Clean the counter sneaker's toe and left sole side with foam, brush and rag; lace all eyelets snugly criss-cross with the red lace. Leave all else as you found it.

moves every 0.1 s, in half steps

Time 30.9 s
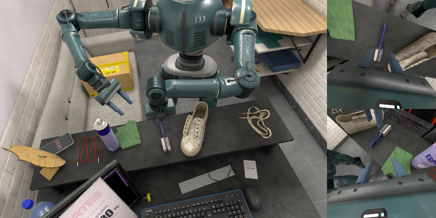C552 R444667384560574470455500411056e382610467 L481672365500600500598500521044e555628374

L499522498500500500486
L499546498
L496564498
L496572498
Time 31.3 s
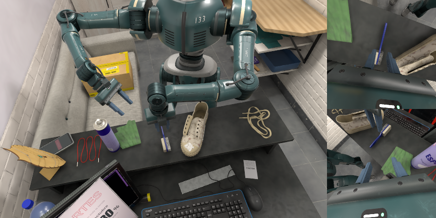C552 R444667384560574470455500411056e382610467 L481681365500600500598500521030e555632375

L497562499
L498548501
L500538500
L500532500
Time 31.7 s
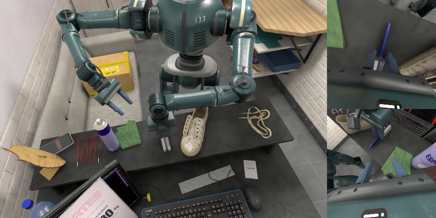C552 R444667384560574470455500411056e382610467 L480692365500600500598500521030e555638376

L500518500
hold
hold
L500500500500500500470
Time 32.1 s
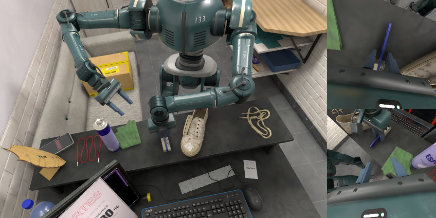C552 R444667384560574470455500411056e382610467 L480694365500600500598500521030e555639376

hold
hold
hold
hold
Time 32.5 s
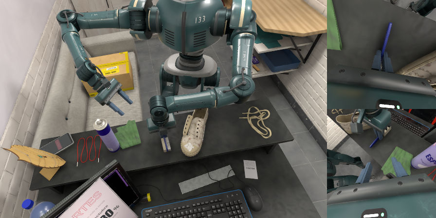C552 R444667384560574470455500411056e382610467 L480694365500600500598500521005e555639376

hold
hold
hold
hold
hold
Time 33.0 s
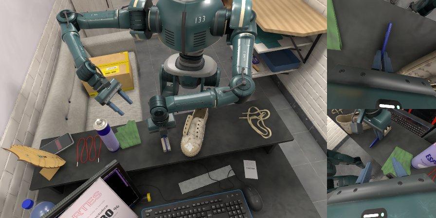C552 R444667384560574470455500411056e382610467 L480694365500600500598500521005e555639376

L500476500500492500500
L500450500500482500500
L501426497500472500500
L505412497500462500500e502468492
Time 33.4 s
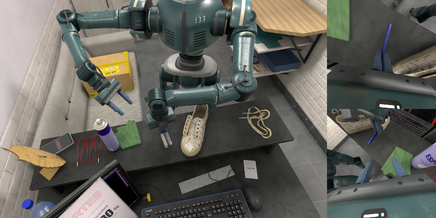C552 R444667384560574470455500411056e382610467 L480682364500600500593500536005e555634375

L518420495500450500500e512474492
L533438492502438499500
L544460486502432499500
L549478486499430498500e548476491
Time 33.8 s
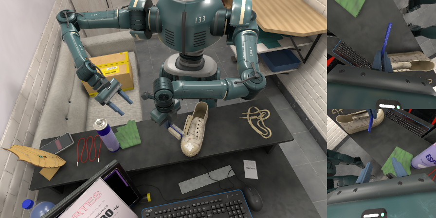C552 R444667384560574470455500411056e382610467 L488671362499600500567500574005e560630373

L551484486499430498500
L550484485500430500500
L553486485502430499500
R503500498 L555488484501430497500e549486500
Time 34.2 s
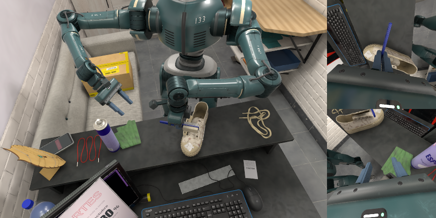C552 R444667384560574470455500411056e382610468 L499667359500600500521500598005e571627372

R524504496 L558492482499430498500e554476501
R550508495 L560496481500430500500e557484505
R578512493 L564502480500432500500
R595514490e519486429 L568504479499430498500
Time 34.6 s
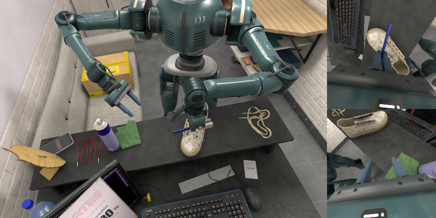C552 R457669382560574470455500411056e383608460 L512667355499600499469500595005e583624373

R604516489 L568506479501430497500
R606516488 L568506479502432499500
R606516488 L568506479500432500500
R606518488e558478404 L566512479499432498500
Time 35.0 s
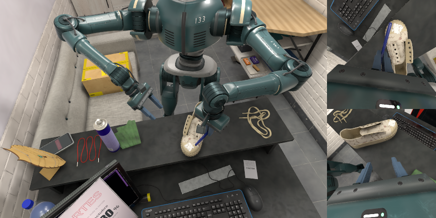C552 R480673379560574470455500411056e391602441 L527668350500600500426500567005e596626377

R603528487e560504407 L552532484499434498500
R592542485502500499500e558530416 L530558491499440498500
R572560482e553546429 L506580501499452498500
R551572482e541558447 L486592507502468499500
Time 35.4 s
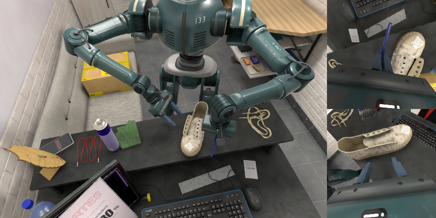C552 R498684376560574471455500410056e404607422 L532682349500600500405501533005e601631380

R533562484e529552465 L474582511500484500500
R521542488 L472562512500494500500
R518524490 L474536511500498500500
R514512493 L477514509
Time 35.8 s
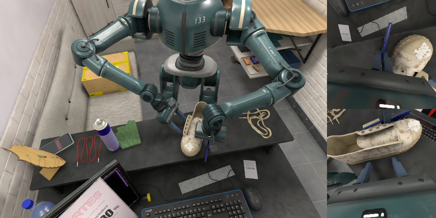C552 R504692373560574470455500411056e409616416 L526694351500600500404500528005e597637379

R508506494 L487504506
hold
hold
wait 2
L497500499
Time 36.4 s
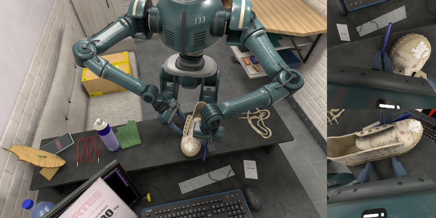C552 R504692373560574470455500411056e410617415 L525694351500600500404500528005e596638379

L496500501
hold
L498500501
L496500501
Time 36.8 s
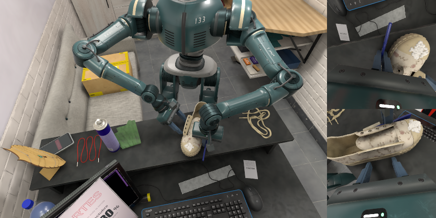C552 R504692373560574470455500411056e410617415 L524694352500600500404500528005e595638379

L494500495
L491500484
L491500477
L489500474
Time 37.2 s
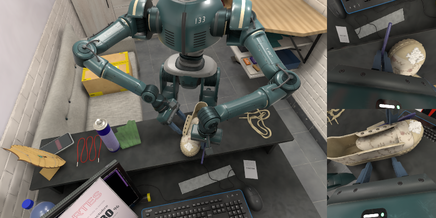C552 R504692373560574470455500411056e410617415 L523694348501600500404501528005e592638378

L494500492
L503498525
L511498548
L515500557
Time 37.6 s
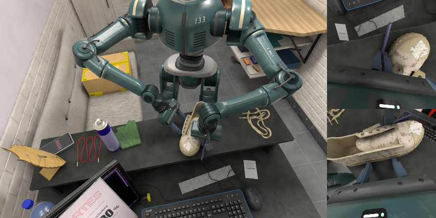C552 R504692373560574470455500411056e410617415 L524694354500600499404500528005e594638379

L507500531
L494500487
L484500453
L483500444
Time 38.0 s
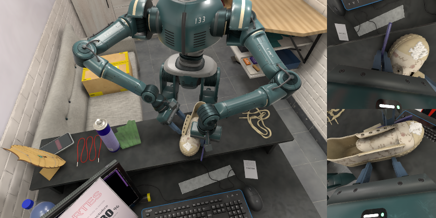C552 R504692373560574470455500411056e410617415 L523694352501600500404500528005e593638378

L488500469
L500500514
L509500548
L514500559
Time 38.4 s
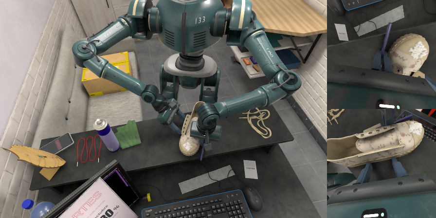C552 R504692373560574470455500411056e410617415 L523694354501600499404501528005e593638378

L507500534
L495500489
L485500457
L482500442
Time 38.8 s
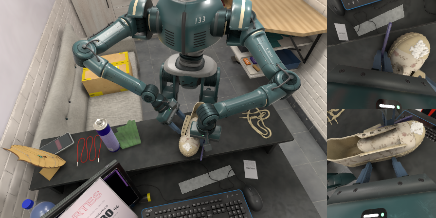C552 R504692373560574470455500411056e410617415 L522694350501600500404501528005e593638378

L488500469
L500500514
L510500546
L514500559
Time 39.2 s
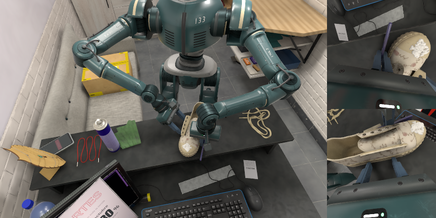C552 R504692373560574470454500411056e410617415 L523694353500600499404501528005e593638378

hold
R502500499499498498500 L494500492
L486502459
L483502444
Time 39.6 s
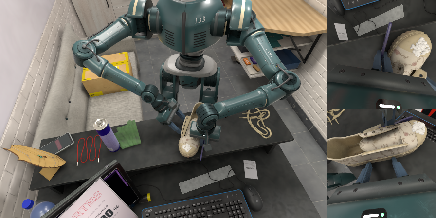C552 R504692373560574470455500411056e410617416 L522694351501600500404501528005e593639378

L489500466
L502498513
L511498548
L514500559
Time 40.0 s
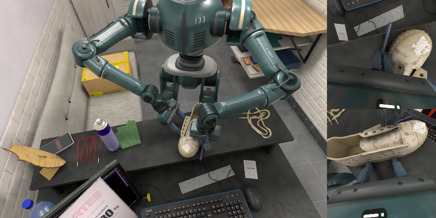C552 R504692373560574470455500411056e410617416 L523694354500600499404501528005e593639378

hold
L494502492
L489502471
hold
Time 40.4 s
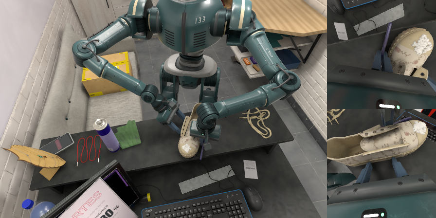C552 R504692373560574470455500411056e410617416 L522694353501600500404500528005e593639378

L497500495
hold
hold
L512486496498502501500
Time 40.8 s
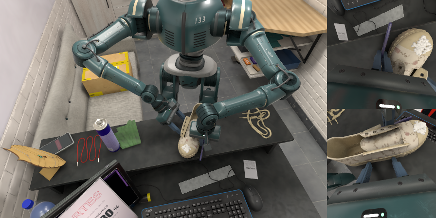C552 R504692372560574470455500411057e410617416 L522694352501600500404501528005e593639378

R501496502 L525470490498510501500
R492478506 L526446489501530502500
R485460510499496503536 L517430493501550502500
R484456516495484513500 L505434497499562506500
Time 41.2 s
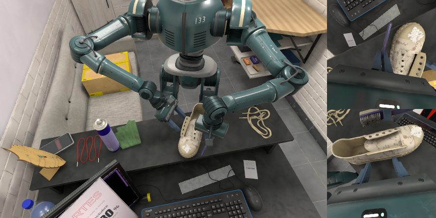C552 R503688373560574470456500410060e408613417 L526683350499600500412499548005e597633378

R490458521489470527500 L498448497497568509500
R499464523486458539500e536418489 L491464497496570512500
R502468523485450545500e549426486 L487472499496568515500
R502470523483446546500e550436487 L486474500496568515500
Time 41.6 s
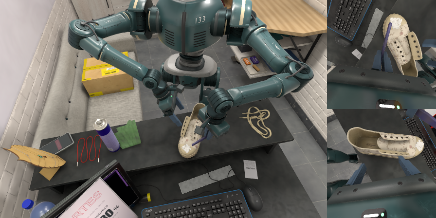C552 R501679378546586478486483402092e415596415 L525674350491600499447496585005e600630379

R503470522482446544500 L486474500496568515500
R505470521481446547500 L484474501496570515500
R506472520481448547500 L486476500495570518500
R514476517483448546500 L486478500494570519500
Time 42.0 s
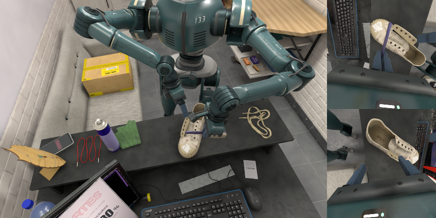C552 R503672384519596480538473412092e427584413 L521668350478597505504496600005e600629379

R524482513483446546500 L484480501490568521500
R536492507482446544500e601466488 L481488501485562525500
R548496503482448544500 L478496500480560531500
R554500501483448546500 L477502502476556536500
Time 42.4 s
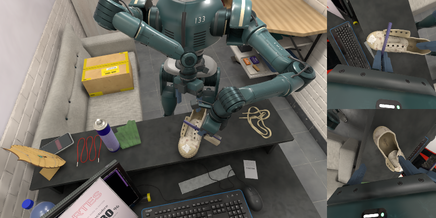C552 R510670385499596472573482434092e448577411 L517666350465593507543510590005e603631380

R554502501484450543500 L475506503474552540500
R544502501487460534500 L473508504474550543500
R530500501490472524500 L473506504472550544500
R516498499494486512500 L473506504472552544500
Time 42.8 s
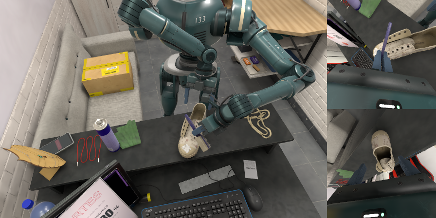C552 R520671385483590460592500462092e468576411 L511667351437577509566547559005e608639385

L475506505474552543500
L477506506474550543500
L478508508475546541500
R500500500500500500500 L480516506479536536500
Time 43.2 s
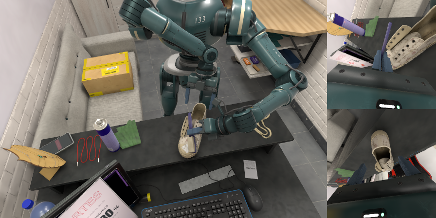C552 R520670385483590459592500462092e469576411 L506669353421558522562575525005e607648389

L483526507483524529500
L485532506489512522500
L489530505493506517500
L495518503495502511500
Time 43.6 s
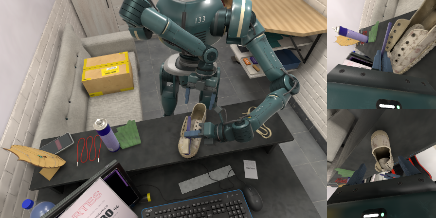C552 R520670385483590459593500462092e469576411 L504675354415546526551585514005e605656392

hold
L500500500500500500500
hold
hold
hold
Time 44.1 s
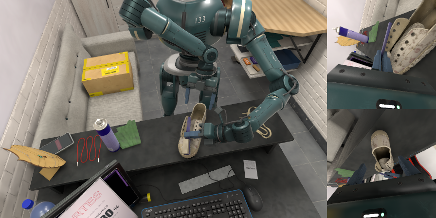C552 R520670385483590459593500462092e469576411 L503675354415546525550585513005e605657392

R501520497e499518488
R500540493e497542475
R500558490500502500500e495566465
R500566490e491578462
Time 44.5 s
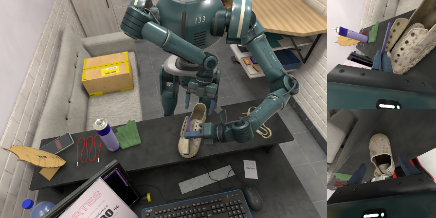C552 R520680383483590459592500461092e468585406 L503675354415546525550585513005e605657392

R500558490e491572470
R500542490e487560477
R499532491e487546485 L499504503500502500500
R496528491e490536490 L499508503498504501500
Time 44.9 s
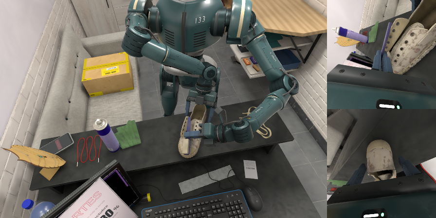C552 R520689381483590459592500461092e466598401 L503676354415546526550585513005e605657392

R496524491e490528492 L499506503
R495520493e493528493
R498512497
R499504498
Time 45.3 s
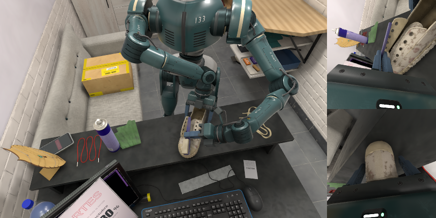C552 R519692380483590459592500461092e465604400 L503676354415546527550586512005e605657392

hold
R500500500500500500460
R500500500500500500460
R500500500500500500460
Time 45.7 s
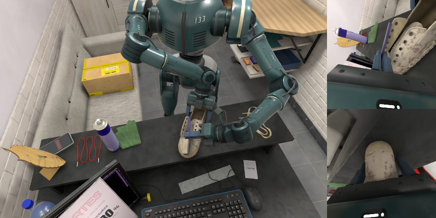C552 R519692380483590459592500461081e464604400 L503676354415546527550586512005e605657392

R501500502500500500460
R501500502500500500460
R500500500500500500490
R500500500500500500490
R500500500500500500490
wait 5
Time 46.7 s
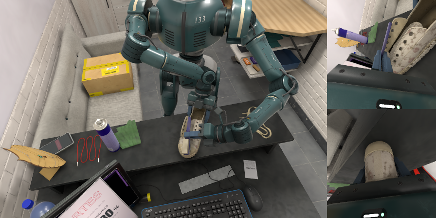C552 R519692380483590459592500461066e465604400 L503676354415546527550586512005e605657392

L501502502
L501504502
L501504502
L504504499
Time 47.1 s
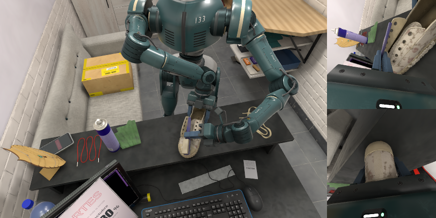C552 R519692380483590459592500461066e465604400 L504677355415546526550586512005e605657392

L512506496
L520508494
L522508492
L508506497
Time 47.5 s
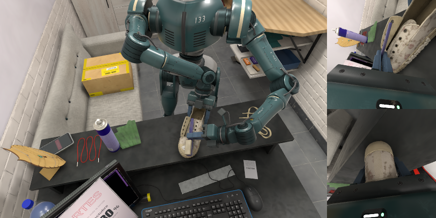C552 R519692380483590459592500461066e465604400 L507677353415545526549586511005e606657393

L485502506
L466504514
L458506520
hold
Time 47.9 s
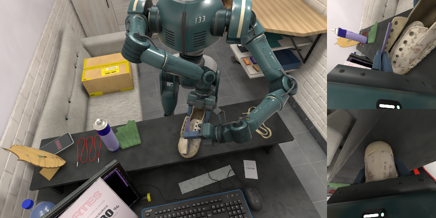C552 R519692380483590459592500461066e465604400 L502677355415546526549586511005e604658392

L507502500
L532502490
L542506483
L523506491
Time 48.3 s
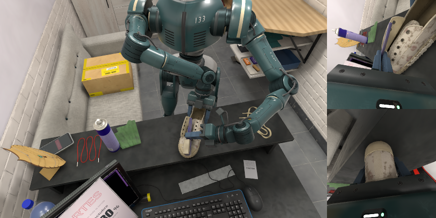C552 R519692380483590459592500461066e465604400 L505677354415545526549586511005e606657393

L493502505
L469502514
R500500500 L459506518
hold
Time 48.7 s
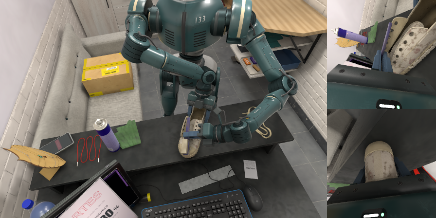C552 R519692380483590459592500461066e465604400 L502677355415546526550586511005e604658392

L507502500
L530502491
L540506484
L523506491
